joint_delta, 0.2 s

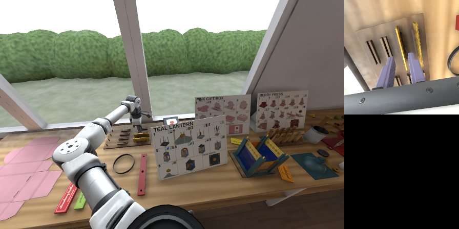R joints -52 90 94 77 89 86 65, 829 141 98, 0 0 -100, -100 1 0, 26. Torso joints 671. Base. Head -7 39. Camera 255 -10 674, 77 -9 -63, -12 -99 0

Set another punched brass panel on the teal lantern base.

R502488510496509487501496 B500500500 E499500
